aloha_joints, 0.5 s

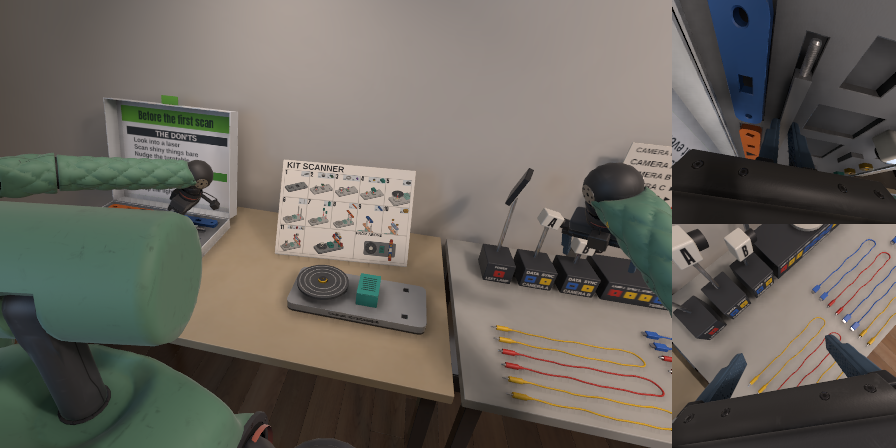R joints 115 86 -91 106 -108 101 -135, 653 -710 255, 32 -35 -88, -53 -84 14, 110. L joints 111 51 -116 98 80 -100 -46, 809 437 53, -1 50 -87, -100 -1 0, 13. Torso joints 478. Base. Camera -105 -267 679, 85 16 -50, 21 -98 6
[1.945, 0.891, -2.032, 1.713, 1.401, -1.739, -0.805, 0.12, 2.015, 1.494, -1.580, 1.858, -1.883, 1.762, -2.359, 1.00, 0.478, 0.000, 0.000, 0.000]

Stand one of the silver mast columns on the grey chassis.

[1.966, 0.854, -1.929, 1.716, 1.634, -1.759, -0.572, 0.07, 2.014, 1.494, -1.580, 1.857, -1.883, 1.762, -2.359, 1.00, 0.479, 0.000, 0.000, 0.000]
